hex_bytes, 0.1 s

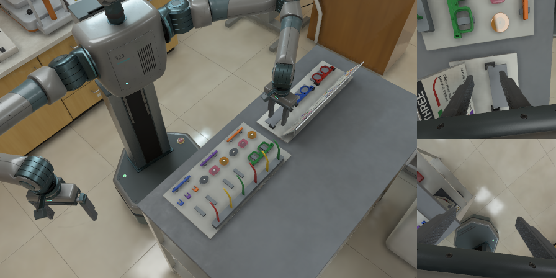R -490 1050 480, 0 100 0, -100 0 6, 128. L 206 1251 982, 0 100 0, -72 0 69, 55. Base. Camera 1316, -5 81 58, 100 7 0

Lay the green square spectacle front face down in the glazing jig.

8028058028008008000009367BF802800800800904800800800
